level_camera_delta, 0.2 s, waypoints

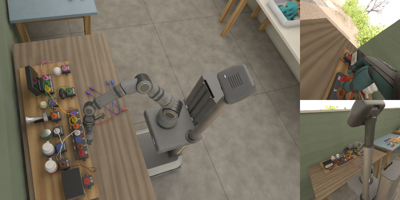R -103 1415 472, -5 100 -3, 4 -3 -100, 16, tips 13 19 104, 13 60 105, 6 36 62. Base. Camera 1556, 15 87 47, 98 -17 0

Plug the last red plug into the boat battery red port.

R525503560503478486499t500500500i500499500m500501501 B500500500
